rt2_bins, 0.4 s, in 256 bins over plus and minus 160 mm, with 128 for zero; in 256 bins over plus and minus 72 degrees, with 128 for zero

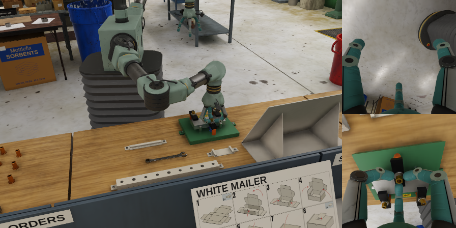R 439 -370 72, -1 0 -100, -92 39 1, 21, tips 0 -19 133, 16 9 133, -16 9 133. L 375 476 235, 0 0 -100, 0 -100 0, 142, tips 0 82 147, 71 -41 147, -71 -41 147. Base. Camera 292 -1484 788, -3 86 -52, 100 1 -3

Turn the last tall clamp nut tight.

0 128 128 128 129 128 209 217 128 128 128 128 128 128 128 128 128 128 128 128 128 128 128 0 128 128 128 128 128 128 128 128 128 128 128 128
